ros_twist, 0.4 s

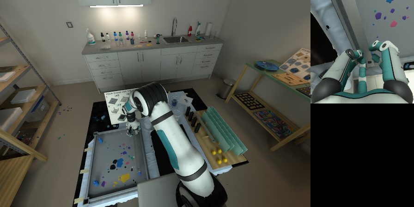R 565 204 87, -11 -6 -99, 95 30 -12, 18, tips 0 -8 147, 32 -5 145, 23 23 144, -6 9 148, -5 0 145. Base. Camera 23 170 914, 70 -16 -70, -23 -97 0

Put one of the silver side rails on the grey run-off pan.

twist: {linear: {x: 0.000, y: 0.002, z: -0.021}, angular: {x: 0.00, y: -0.06, z: 0.00}}
gripper: {position: 0.016}
thumb: {thumb_x: 0.000, thumb_y: 0.000, thumb_z: 0.000}
index: {index_x: 0.000, index_y: 0.000, index_z: 0.000}
middle: {middle_x: 0.000, middle_y: 0.000, middle_z: 0.000}
ring: {ring_x: 0.000, ring_y: 0.000, ring_z: 0.000}
little: {little_x: 0.000, little_y: 0.000, little_z: 0.000}
cmd_vel: {linear: {x: 0.000, y: 0.000}, angular: {z: 0.000}}
